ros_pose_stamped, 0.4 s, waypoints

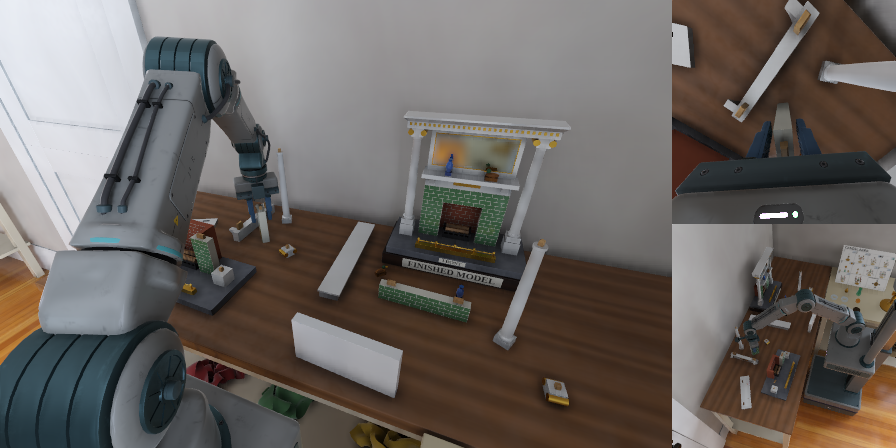R 638 241 70, 1 0 -100, 66 -75 1, 34. Base. Camera -16 -258 525, 79 33 -52, 37 -93 -2
pose: {position: {x: 0.6383, y: 0.2407, z: 0.0698}, orientation: {x: 0.935, y: 0.355, z: 0.004, w: 0.002}}
gripper: {position: 0.0342}
base: {forward: 0.0000, left: 0.0000, turn_left: 0.000}

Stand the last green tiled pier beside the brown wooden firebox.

pose: {position: {x: 0.6374, y: 0.2401, z: 0.0807}, orientation: {x: 0.935, y: 0.355, z: 0.004, w: 0.001}}
gripper: {position: 0.0000}
